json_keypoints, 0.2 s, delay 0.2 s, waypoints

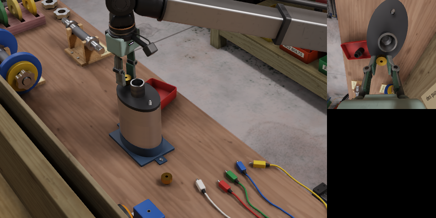R 898 -487 193, 0 0 -100, 97 25 0, 27. Camera 1491 504 1011, -45 -63 -63, -80 60 -2
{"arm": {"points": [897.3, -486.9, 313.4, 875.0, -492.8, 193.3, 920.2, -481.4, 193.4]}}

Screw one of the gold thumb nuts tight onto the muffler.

{"arm": {"points": [897.5, -486.8, 313.0, 880.0, -487.6, 192.9, 915.4, -486.5, 193.0]}}
